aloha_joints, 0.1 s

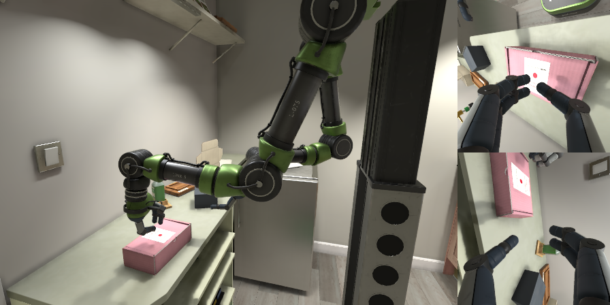R joints -35 -21 113 -3 -65 24, 446 -16 151, 88 27 -40, 42 -3 91, 50, tips 0 -34 145, 12 33 146, -12 33 147. L joints 4 14 84 -4 -94 -100, 562 185 128, 0 -57 -82, 11 81 -57, 9, tips 0 13 143, 12 -14 145, -12 -13 145. Torso joints 801. Base. Camera 106 833 540, 29 -93 -23, -95 -30 0
[0.073, 0.248, 1.472, -0.077, -1.639, -1.737, 0.07, 0.000, 0.013, 0.143, 0.012, -0.014, 0.145, -0.012, -0.013, 0.145, -0.616, -0.367, 1.976, -0.047, -1.131, 0.422, 0.39, 0.000, -0.034, 0.145, 0.012, 0.033, 0.146, -0.012, 0.033, 0.147, 0.801, 0.000, 0.000, 0.000]

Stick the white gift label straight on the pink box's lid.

[0.028, 0.220, 1.483, -0.079, -1.625, -1.690, 0.00, 0.000, 0.002, 0.139, 0.012, -0.005, 0.142, -0.012, -0.004, 0.142, -0.617, -0.368, 1.975, -0.048, -1.128, 0.423, 0.39, 0.000, -0.034, 0.146, 0.012, 0.033, 0.146, -0.012, 0.033, 0.147, 0.801, 0.000, 0.000, -0.001]
